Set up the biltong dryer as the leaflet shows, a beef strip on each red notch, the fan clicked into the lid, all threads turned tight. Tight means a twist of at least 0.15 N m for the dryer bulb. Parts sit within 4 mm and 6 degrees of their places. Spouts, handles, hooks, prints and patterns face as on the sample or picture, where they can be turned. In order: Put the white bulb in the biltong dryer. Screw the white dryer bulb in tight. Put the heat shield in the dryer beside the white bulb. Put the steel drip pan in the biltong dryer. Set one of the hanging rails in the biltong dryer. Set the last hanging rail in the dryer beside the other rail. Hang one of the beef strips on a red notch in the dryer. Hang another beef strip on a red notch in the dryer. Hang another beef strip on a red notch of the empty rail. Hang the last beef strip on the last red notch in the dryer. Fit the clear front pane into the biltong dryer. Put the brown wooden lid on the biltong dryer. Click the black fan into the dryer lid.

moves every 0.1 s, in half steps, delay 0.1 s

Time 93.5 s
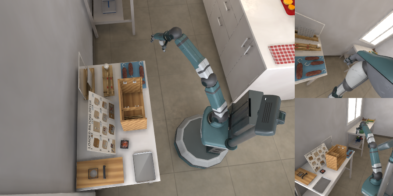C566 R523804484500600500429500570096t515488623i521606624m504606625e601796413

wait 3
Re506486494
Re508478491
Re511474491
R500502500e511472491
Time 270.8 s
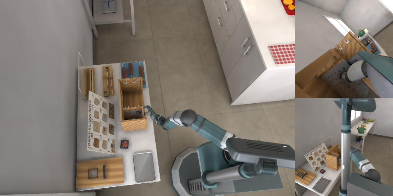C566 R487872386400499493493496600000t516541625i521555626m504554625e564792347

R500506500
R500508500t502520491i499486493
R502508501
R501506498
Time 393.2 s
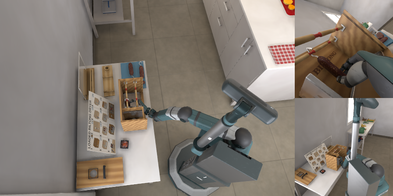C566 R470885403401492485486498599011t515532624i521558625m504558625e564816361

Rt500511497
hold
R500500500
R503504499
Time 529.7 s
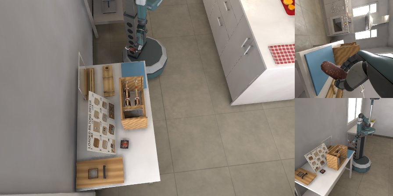C566 R481873524446576463532478408034t516521624i521568625m504571625e495748571

B564498468
B567498466
B570498466
R497500501 B572498466
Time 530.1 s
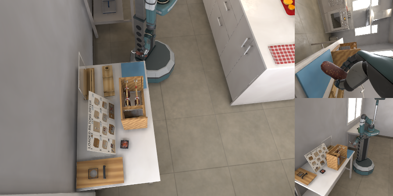C566 R497873512443576469522478405034t516521624i521568625m504571625e517748555

B571498465
B570498466
B568498467
B565498468
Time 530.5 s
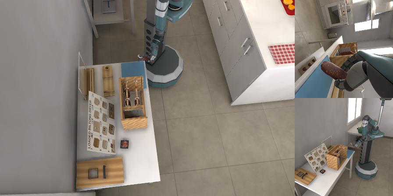C566 R508873500440576474513478403034t516521624i521568625m504571625e531748544

B561498470
B555498474
B549498477
R500498500 B542499481
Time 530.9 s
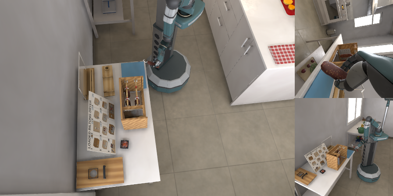C566 R519873487438576480504478403034t516521624i521568625m504571625e548748526

B534499485
Rt501513498m500494498 B526499488
B518499491
R499500502 B509499496
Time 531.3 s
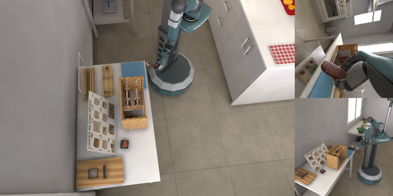C566 R524873481437576483500478402033t516521624i521568625m504571625e553748520

hold
hold
hold
hold
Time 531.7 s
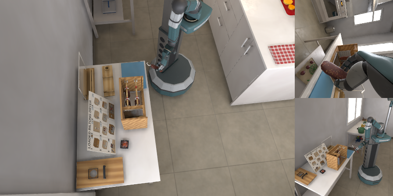C566 R524873481437576483500478403033t517521624i521568625m504571625e554748518

hold
hold
B501500500
B504500497
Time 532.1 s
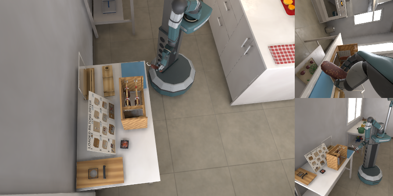C566 R524873481437576483500478403033t517521624i521568625m504571625e554748518

B510500493
B518500487
B525500483
B532500479
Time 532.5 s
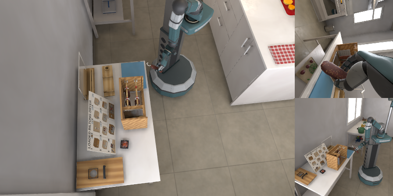C566 R525873478436576485496478403033t517521624i521568625m504571625e556748515

R500500500 B538499474
B544499468
B550499464
B555498460
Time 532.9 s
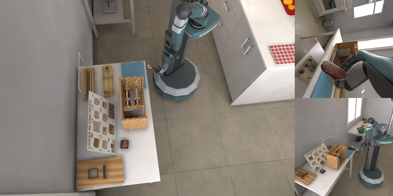C566 R527873471435576491487478403033t517521624i521568625m504571625e562748504

B560498454
B563497452
Rt499512498 B566497449
B569497447
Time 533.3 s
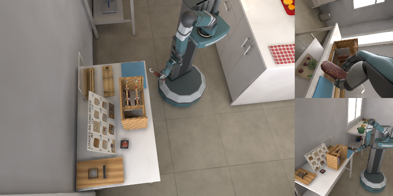C566 R529873459435576501473478406033t516521624i521568625m504571625e568748487

B572497447
B573496444
R499500502 B573496443
B573496445
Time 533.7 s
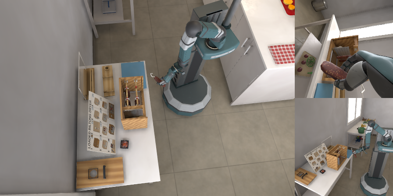C566 R530873448435576510459478411033t516520624i521567625m504571625e572748472

B572496446
R498500499500500500500 B571496446
R498500499 B568496449
B565497452
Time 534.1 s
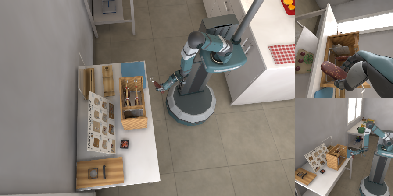C566 R528873433438576522444478420033t516520624i521567625m504571625e574748447

B562497454
B557497457
B552498461
B547498466
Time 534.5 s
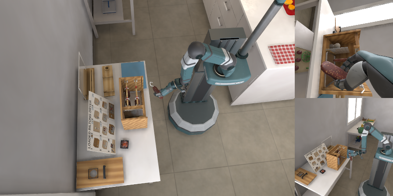C566 R525873424442576530435478428033t516520624i521567625m504571625e573748434

B541498470
B535499475
B528499482
R502498501 B522499486
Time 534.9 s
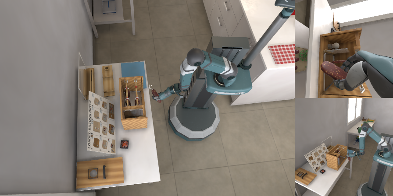C566 R522873417445576535428478434033t516520624i521567625m504571625e570748420

R501498498 B515499490
B507499496
hold
R501500503
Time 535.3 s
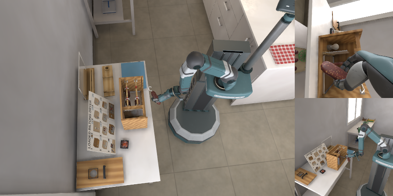C566 R521873414445576536427478435033t516520624i521567625m504571625e570748417

hold
hold
hold
hold
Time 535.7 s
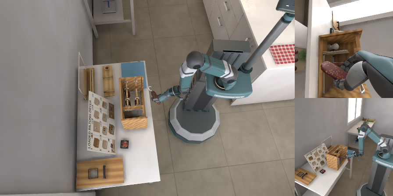C566 R521873415445576536427478435033t516520624i521567625m504571625e569748417

hold
hold
R496504507507498504500 B500500500
R490512515514494512500
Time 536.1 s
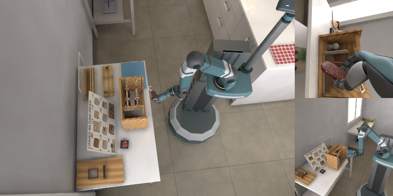C566 R521873416444574537428478435033t516520624i521567625m504571625e569749418

R484520528526492519500
R480526534535492523500
R475530541542492528500
R473534545545492530500
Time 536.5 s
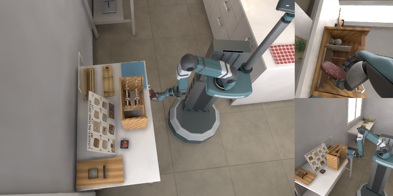C566 R516877423431554548435483426033t516520624i521567625m504570625e560762420

R472536546548494529500
R473534545548498529500
R475530541546500525500
R477526535539502521500
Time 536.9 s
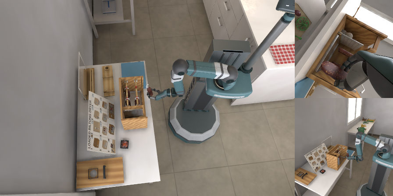C566 R510883433422519559439497421033t516520624i521567625m504570625e553782425

R483520525529502514500
R490512515518502509500
R497504508
hold
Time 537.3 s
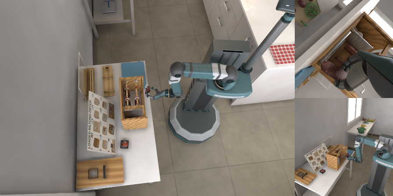C566 R507886436421504562438504421033t516520624i521567625m504570625e552790427

R500500500500500500500
hold
R496500499
R475500498503500499500
R451500494503498499500
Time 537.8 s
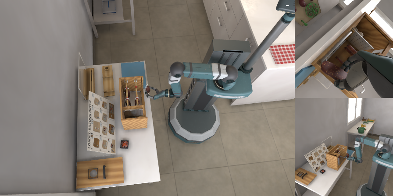C566 R506886436421504562438504421033t516520625i521567625m504570625e552790427

R432500494503498499500
R426500492
R440500494
R460498495
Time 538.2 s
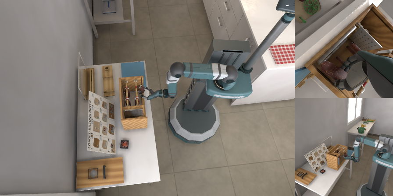C566 R492886435421503561439506421033t516520625i521567625m504570625e552790426

R481498497
R493498496500500500500
R499500497
R501500498
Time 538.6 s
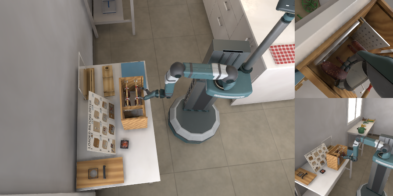C566 R488886435421503561440506421033t516520625i521567625m504570625e552790426

hold
R501500498500500500500
hold
R501500498
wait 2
R490502486498498499500
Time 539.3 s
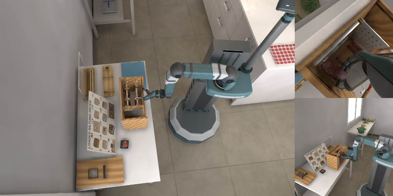C566 R488886434420503560440506420033t516520624i521567625m504570625e552790426

R482500473498496499500
R480490472498494499500
R484476477
R489464483501496498500
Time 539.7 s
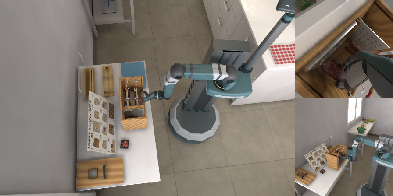C566 R484884429418504558442505418033t516520625i521567625m504570625e552788423

R495460489
R498462499500500500500
R504470508
R513482513503502499500
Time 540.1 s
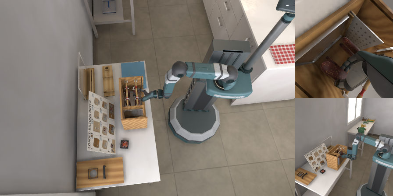C566 R484877428418504557443506418033t516520625i521567625m504570625e553781422

R520494513505502496500
R521504509508500496500
R517506504509500494500
hold
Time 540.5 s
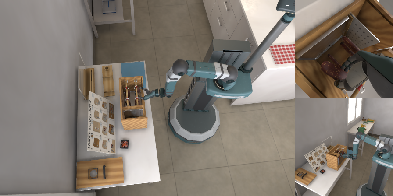C566 R488876430419504558443512419033t516520625i521567625m504570625e554778423

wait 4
R499500502
hold
hold
hold
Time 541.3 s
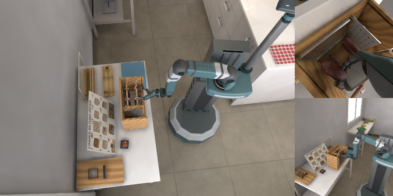C566 R488877431419504558443513419033t516520625i521567625m504570625e554778424

R500506500498500503500
R500512500495500504500
R500512500496500502500
hold
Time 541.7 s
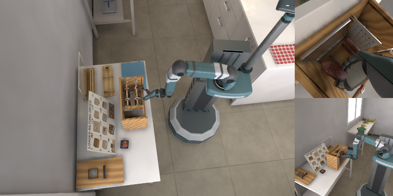C566 R488878431419504558442510419033t516520625i521567625m504570625e554780424

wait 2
Rt500507499i500497499m500498499
Rt499500500i500499500m500499500
Rt500498500i500502500m500502500
Rt500496500i500504500m500504500
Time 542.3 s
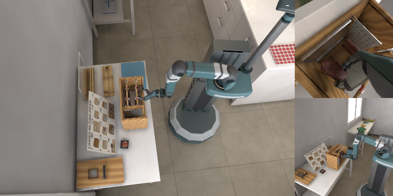C566 R488879431419504558442510419035t516519625i521568625m504571625e553781424

Rt500495500i500509500m500507500
Rt500497499i500509500m500505500
Rt499499500i500506501
hold
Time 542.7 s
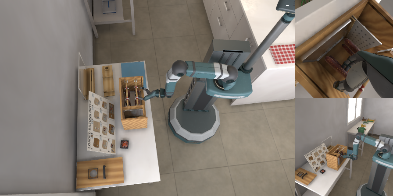C566 R488878431419504558442510419047t516515624i521577625m504577625e553781424

hold
Rm500501501
hold
hold
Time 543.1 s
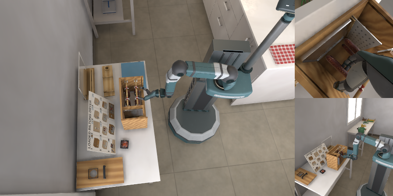C566 R488878431419504558442510419048t515515625i521578626m504578625e553781424

R520498492500498500500
R543498483497496501500
R567498482
R579500490490498501500
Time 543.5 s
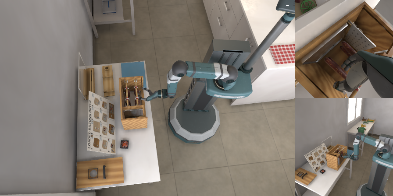C566 R496878428418505557444509418048t515515625i521578626m504578626e554780422

R558500495466502501500
R530502498440506501500
R509502501425508501500
R502502501421510500500
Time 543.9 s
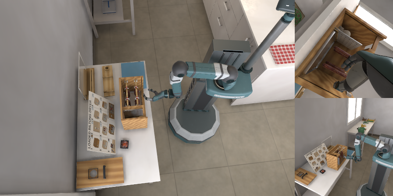C566 R505879427420526554441478423048t515515625i521578626m504578626e554780422

R499502502421510503500
R496504502421508503500
R496504502418508504500
R498504503420508505500
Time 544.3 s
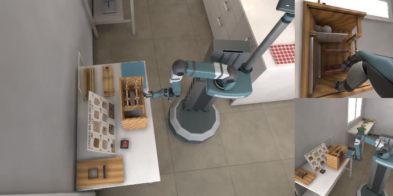C566 R504881427422552535437438453048t515515625i521578626m504578626e553781425

R498506503420508505500
R498506503420508505500
R499508504419506507500
R498508506421506508500
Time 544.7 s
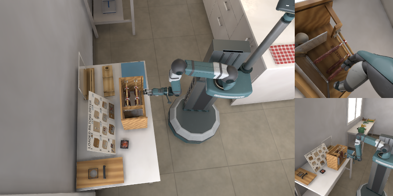C566 R504883426421561505439421499048t515515625i521578626m504578626e553785428

R498510506421504508500
R499510504420504509500
R499512504420502509500
R499514504420502509500
